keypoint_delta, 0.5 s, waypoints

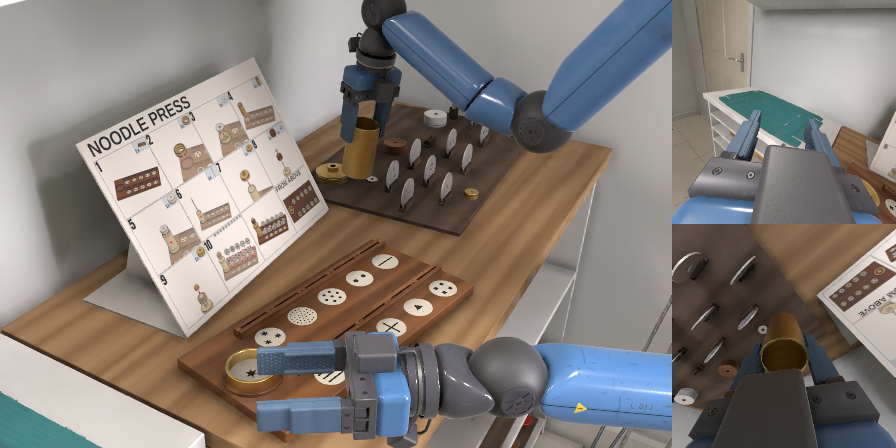R 57 541 1268, -12 99 5, -84 -8 -53, 58. L -54 479 524, -100 0 -8, -8 0 100, 63. Base. Camera 670, 1 50 86, 100 -1 0

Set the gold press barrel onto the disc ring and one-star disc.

R485497314460502483487489492 L500500500 B500500500
